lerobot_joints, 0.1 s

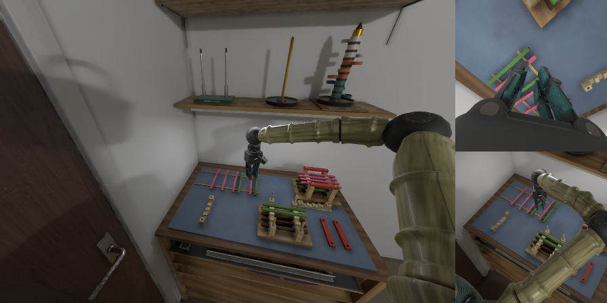R joints 116 40 56 98 -72 -73 34, 779 -213 160, -1 -1 -100, -26 96 -1, 22. Torso joints 670. Base. Camera 140 -10 693, 86 -9 -51, -11 -99 0
{"j1.pos": 115.7, "j2.pos": 40.4, "j3.pos": 56.3, "j4.pos": 98.2, "j5.pos": -72.2, "j6.pos": -72.7, "j7.pos": 33.8, "grip.pos": 19, "t1.pos": 670.3, "forward.pos": 0.0, "left.pos": 0.0, "turn_left.pos": 0.0}

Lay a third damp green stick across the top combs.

{"j1.pos": 112.7, "j2.pos": 36.0, "j3.pos": 56.0, "j4.pos": 92.1, "j5.pos": -71.6, "j6.pos": -70.7, "j7.pos": 42.3, "grip.pos": 19, "t1.pos": 671.3, "forward.pos": 0.0, "left.pos": 0.0, "turn_left.pos": 0.0}
